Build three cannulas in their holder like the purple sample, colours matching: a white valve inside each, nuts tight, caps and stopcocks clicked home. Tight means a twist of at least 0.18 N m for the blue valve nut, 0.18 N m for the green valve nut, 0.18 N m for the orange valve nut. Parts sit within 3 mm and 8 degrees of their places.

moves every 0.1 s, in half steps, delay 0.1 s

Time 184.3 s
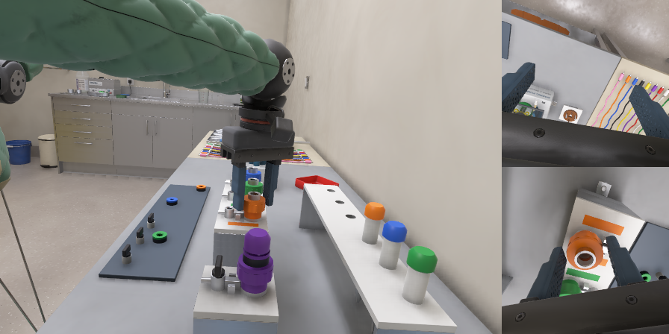C515 R504550371499600500428499430047e423486273 L423496543500600500487500599110e310443602

R498498498502386500500
R498498498502384500500
R498500498500382500500e509512507
R500498498500382500500
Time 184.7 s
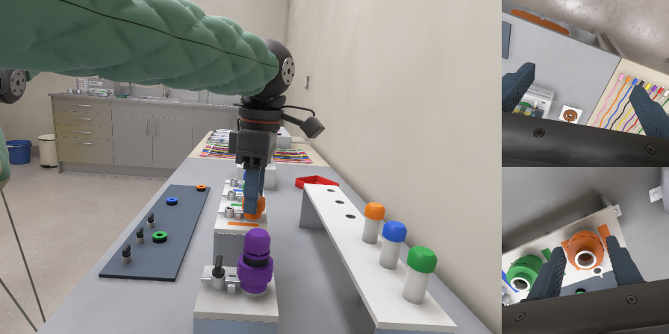C515 R503551371499600500492500400047e423488273 L423496543500600500487500599110e310443602

R498496500500384500500
R498496500502384500500e509508507
R498498498502382500500
R500496498500384500500
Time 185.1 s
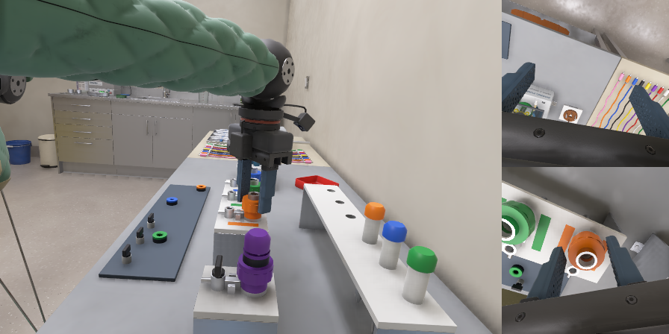C515 R504550371499600500569500427047e424489273 L423496543500600500487500599110e310443601

R498498498500384500500e509512507
R498496498500384500500
R498498498502384500500e506508505
R498498498502382500500
